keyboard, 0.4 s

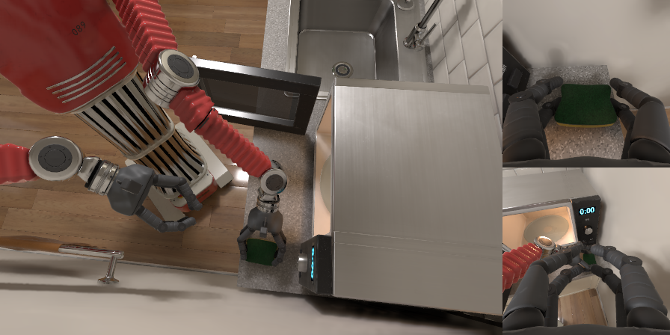R -145 543 95, 80 53 -28, -34 0 -94, 14, tips 18 -15 146, 18 15 146, -18 15 147, -18 -15 146. L -11 822 24, -14 62 -77, -98 0 18, 69, tips 18 43 147, 18 -43 146, -18 -43 147, -18 42 147. Camera 867, -4 94 33, 100 4 0

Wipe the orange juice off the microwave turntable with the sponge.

L> d1 f12 z8 thumb 0 5 0 index 0 -5 0 middle 0 -8 0 ring 0 6 0
